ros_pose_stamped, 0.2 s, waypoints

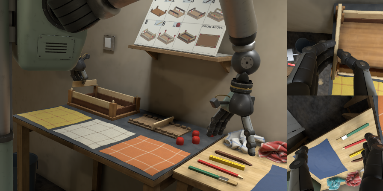R 508 -379 168, 0 0 -100, 0 100 0, 126, tips 0 -75 145, 23 74 147, 0 74 147, -23 74 147. L 364 633 130, 33 28 -90, 42 -90 -12, 2, tips 0 12 144, 23 -8 146, 0 -8 146, -23 -7 146. Base. Camera -138 -969 480, 48 85 -24, 88 -47 9
right_pose: {position: {x: 0.5080, y: -0.3795, z: 0.1679}, orientation: {x: 0.000, y: -1.000, z: 0.000, w: 0.001}}
right_gripper: {position: 0.1261}
right_thumb: {thumb_x: 0.0000, thumb_y: -0.0753, thumb_z: 0.1451}
right_index: {index_x: 0.0230, index_y: 0.0736, index_z: 0.1467}
right_middle: {middle_x: 0.0000, middle_y: 0.0736, middle_z: 0.1467}
right_ring: {ring_x: -0.0230, ring_y: 0.0736, ring_z: 0.1467}
left_pose: {position: {x: 0.3637, y: 0.6326, z: 0.1295}, orientation: {x: -0.955, y: -0.200, z: -0.194, w: 0.104}}
left_gripper: {position: 0.0023}
left_thumb: {thumb_x: 0.0000, thumb_y: 0.0117, thumb_z: 0.1442}
left_index: {index_x: 0.0230, index_y: -0.0079, index_z: 0.1465}
left_middle: {middle_x: 0.0000, middle_y: -0.0083, middle_z: 0.1463}
left_ring: {ring_x: -0.0230, ring_y: -0.0072, ring_z: 0.1463}
base: {forward: 0.0000, left: 0.0000, turn_left: 0.000}

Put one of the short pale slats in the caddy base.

right_pose: {position: {x: 0.5078, y: -0.3797, z: 0.1679}, orientation: {x: 0.000, y: -1.000, z: 0.000, w: 0.001}}
left_pose: {position: {x: 0.3635, y: 0.6320, z: 0.1271}, orientation: {x: -0.951, y: -0.200, z: -0.202, w: 0.122}}
left_gripper: {position: 0.0009}
left_thumb: {thumb_x: 0.0000, thumb_y: -0.0097, thumb_z: 0.1328}
left_index: {index_x: 0.0230, index_y: 0.0027, index_z: 0.1410}
left_middle: {middle_x: 0.0000, middle_y: 0.0036, middle_z: 0.1410}
left_ring: {ring_x: -0.0230, ring_y: 0.0050, ring_z: 0.1407}
base: {forward: -0.0004, left: -0.0002, turn_left: 0.000}
